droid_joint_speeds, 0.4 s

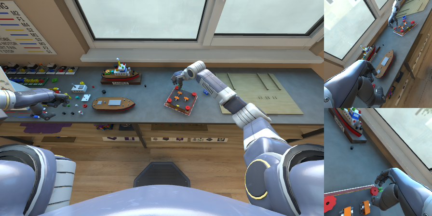R joints 26 59 -70 67 47 -58 12, 641 -102 72, 0 0 -100, 92 40 0, 35, tips 15 22 124, 24 72 124, 6 72 125, -10 42 58, -22 41 52. L joints 102 64 -59 106 92 -94 -31, 344 421 232, 0 -1 -100, -88 48 0, 21, tips 17 -22 107, 17 -72 108, 6 -43 74, -10 -40 66, -21 -39 60. Torso joints 565. Base. Head 0 57. Camera 103 1 632, 54 0 -84, 0 -100 0

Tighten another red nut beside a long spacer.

[0.24, -0.14, -0.19, 0.57, 0.18, -0.10, -0.32, 0.61, 0.000, 0.000, 0.000, 0.001, 0.000, 0.003, 0.000, 0.000, 0.000, 0.000, -0.007, 0.009, 0.000, -0.004, 0.014, 0.00, 0.00, 0.00, 0.00, 0.00, 0.00, 0.00, 0.78, 0.000, 0.000, 0.000, 0.000, 0.000, 0.000, 0.000, 0.000, 0.000, 0.000, 0.000, 0.000, 0.000, 0.000, 0.000, 0.001, 0.000, 0.000, 0.000, 0.00, 0.00]
